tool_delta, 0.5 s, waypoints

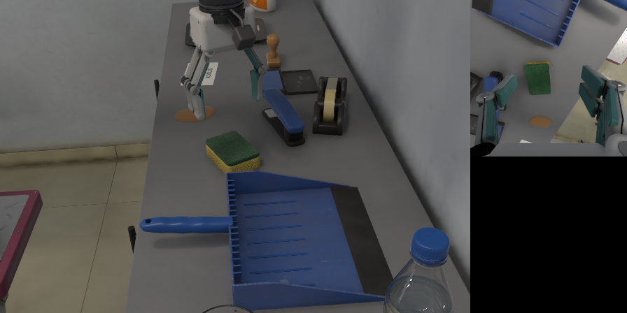R -32 393 752, 0 100 0, -91 0 -42, 90. Camera 552, -3 55 83, 100 5 0

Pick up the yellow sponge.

R446475549501500491500
